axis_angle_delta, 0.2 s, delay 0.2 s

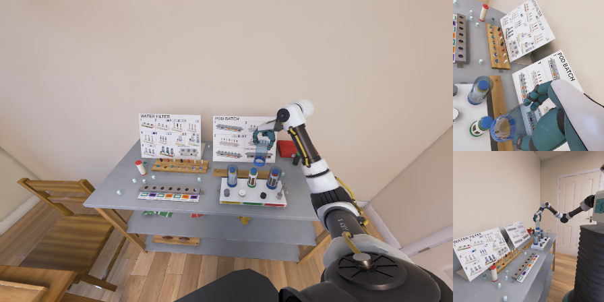R 518 -398 296, 0 0 -100, 91 42 0, 49, tips 15 15 124, 24 78 125, 5 78 125, -10 43 56, -22 41 51. Base. Head -22 40. Camera 70 -36 723, 71 -29 -64, -38 -93 0

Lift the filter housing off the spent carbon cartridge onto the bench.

position: 2.7 -9.2 -4.0; rotation: -0.01 0.06 -1.00 6.8; gripper: 3.4; thumb: 0.2 3.6 -1.0; index: -0.2 -1.8 -0.3; middle: 0.0 -1.9 -0.5; ring: 0.0 0.0 0.0; little: 0.1 -0.1 0.1
base: 0.0 0.0 0.0
head: -0.1 0.0
